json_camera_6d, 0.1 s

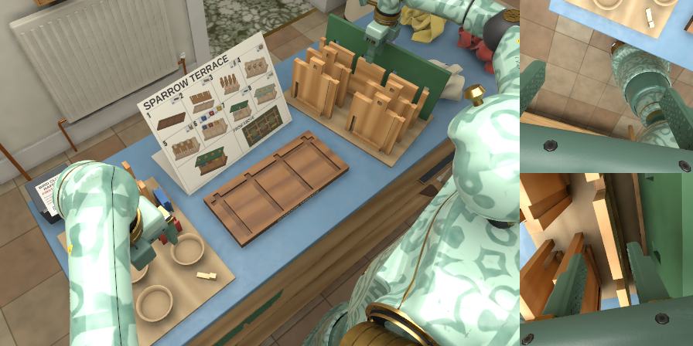R 339 -350 1194, -1 56 83, 66 -62 42, 40. L -184 142 630, 0 55 83, 67 -62 41, 110. Base. Camera 1005, 0 -55 -83
{"right": {"position": [0.339, -0.350, 1.194], "rotation": [-0.751, -0.552, 0.361, 0.660, -0.622, 0.422], "gripper": 0.040}, "left": {"position": [-0.184, 0.142, 0.630], "rotation": [-0.743, -0.558, 0.370, 0.669, -0.620, 0.410], "gripper": 0.110}, "base": [0.000, 0.000, 0.000]}

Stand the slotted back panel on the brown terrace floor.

{"right": {"position": [0.339, -0.341, 1.212], "rotation": [-0.751, -0.552, 0.362, 0.660, -0.629, 0.412], "gripper": 0.040}, "left": {"position": [-0.184, 0.142, 0.630], "rotation": [-0.743, -0.558, 0.369, 0.669, -0.620, 0.410], "gripper": 0.110}, "base": [0.000, 0.000, 0.000]}
